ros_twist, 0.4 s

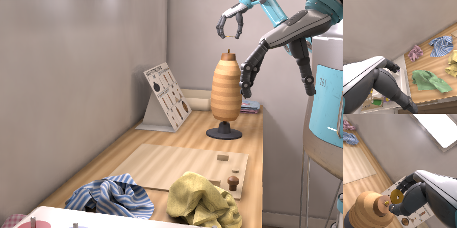R 220 -692 1212, 3 -1 -100, 100 -5 3, 43, tips 15 17 124, 21 74 125, 4 75 125. L 409 319 1169, 0 0 -100, -100 0 0, 96, tips 15 12 123, 21 -106 124, 4 -106 125. Base. Camera 685 982 1289, -13 -96 -24, -99 13 2

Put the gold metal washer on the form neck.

right_twist: {linear: {x: 0.000, y: -0.001, z: -0.062}, angular: {x: -0.02, y: -0.01, z: 0.00}}
right_gripper: {position: 0.028}
right_thumb: {thumb_x: 0.000, thumb_y: 0.000, thumb_z: 0.000}
right_index: {index_x: 0.000, index_y: 0.000, index_z: 0.000}
right_middle: {middle_x: 0.000, middle_y: 0.000, middle_z: 0.000}
left_twist: {linear: {x: 0.000, y: 0.000, z: 0.000}, angular: {x: 0.00, y: 0.00, z: 0.00}}
left_gripper: {position: 0.096}
left_thumb: {thumb_x: 0.000, thumb_y: 0.000, thumb_z: 0.000}
left_index: {index_x: 0.000, index_y: 0.000, index_z: 0.000}
left_middle: {middle_x: 0.000, middle_y: 0.000, middle_z: 0.000}
cmd_vel: {linear: {x: 0.000, y: 0.000}, angular: {z: 0.000}}
